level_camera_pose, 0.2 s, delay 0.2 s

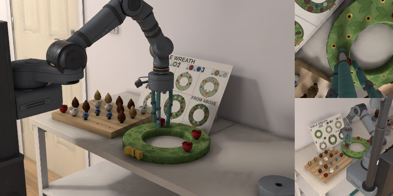R 56 594 1579, 0 100 0, 71 0 -70, 49. Camera 649, 0 30 95, 100 -1 0
R514648645500600500571500430049

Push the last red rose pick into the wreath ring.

R511635646
